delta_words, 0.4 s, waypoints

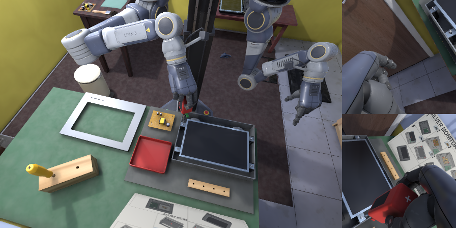R 56 485 355, 2 100 0, 36 -1 -93, 36, tips 16 20 124, 23 71 125, 6 70 125, -10 43 56, -22 42 51. L 508 601 380, 0 100 0, 7 0 100, 72, tips 15 12 123, 15 -106 123, 6 -44 74, -10 -40 66, -21 -39 60. Base. Camera 1576, 1 86 52, 100 -1 0

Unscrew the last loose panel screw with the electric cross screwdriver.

R up 1 tipaway 0 close 15t502540486i498481495m500480492r500500500l501499501 L right 0 close 1t500500500i500500501m500500500r500501501l500500500 B500500500
